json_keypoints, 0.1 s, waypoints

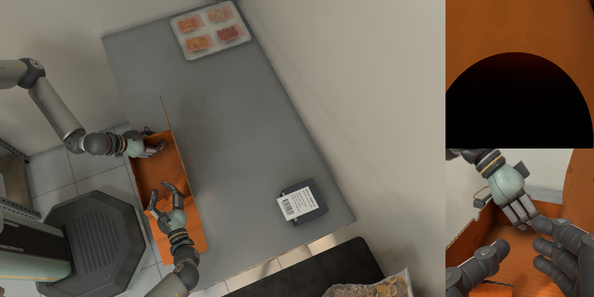R 473 -87 854, -2 99 -10, 97 4 23, 22, tips 0 -19 144, 23 21 146, 0 21 146, -23 20 146. L 516 102 794, 72 3 -70, 7 99 12, 8, tips 0 23 144, 23 -5 146, 0 -3 146, -23 -1 143. Base. Camera 546 -429 1929, 14 35 -93, 92 -39 0
{"right": {"points": [475.3, -206.0, 866.0, 452.8, -87.5, 849.1, 493.9, -85.8, 858.8], "thumb": [0.0, -19.2, 143.9], "index": [23.0, 20.9, 146.2], "middle": [0.0, 20.8, 146.0], "ring": [-23.0, 20.5, 146.2]}, "left": {"points": [430.3, 98.5, 878.1, 517.3, 116.1, 796.1, 515.2, 88.3, 792.7], "thumb": [0.0, 22.5, 144.3], "index": [23.0, -4.6, 145.7], "middle": [0.0, -3.3, 145.7], "ring": [-23.0, -1.4, 143.2]}, "base": [0.0, 0.0, 0.000]}

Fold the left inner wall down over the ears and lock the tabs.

{"right": {"points": [474.7, -205.8, 861.0, 451.4, -87.0, 844.6, 495.7, -85.6, 855.2], "thumb": [0.0, -21.6, 144.0], "index": [23.0, 21.1, 146.2], "middle": [0.0, 21.1, 145.9], "ring": [-23.0, 20.7, 146.1]}, "left": {"points": [432.0, 102.4, 864.7, 521.0, 121.3, 784.7, 518.4, 89.4, 780.8], "thumb": [0.0, 23.6, 143.8], "index": [23.0, -9.5, 146.6], "middle": [0.0, -7.3, 145.7], "ring": [-23.0, -5.4, 143.7]}, "base": [0.4, 0.1, 0.000]}
